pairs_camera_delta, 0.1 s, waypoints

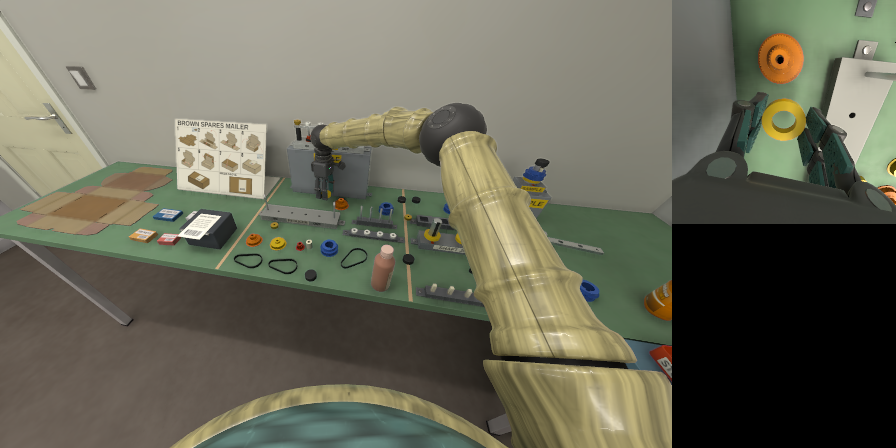R -47 -138 959, 0 76 66, -38 61 -70, 51. Base. Camera 1455, 0 -76 -65

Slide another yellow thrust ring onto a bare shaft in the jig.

position x=+74 y=-27 z=-68 rotation rx=-0.3 ry=+0.4 rz=+0.5 grip=-6 | base forward=+0 left=+0 turn_left=+0.1
